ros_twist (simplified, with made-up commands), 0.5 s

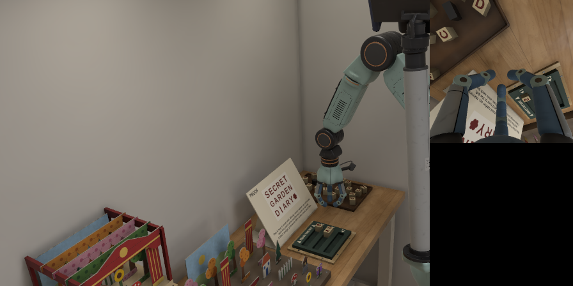R 382 142 63, 0 0 -100, -83 56 0, 25, tips 0 -21 147, 18 11 146, -18 10 147. Base. Camera -822 1017 943, 86 -33 -39, -40 -91 -10

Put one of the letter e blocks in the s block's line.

twist: {linear: {x: 0.219, y: -0.131, z: 0.010}, angular: {x: 0.01, y: 0.01, z: -1.33}}
gripper: {position: 0.026}
thumb: {thumb_x: 0.000, thumb_y: 0.000, thumb_z: 0.000}
index: {index_x: 0.000, index_y: 0.000, index_z: 0.000}
middle: {middle_x: 0.000, middle_y: 0.000, middle_z: 0.000}
cmd_vel: {linear: {x: 0.000, y: 0.000}, angular: {z: 0.000}}
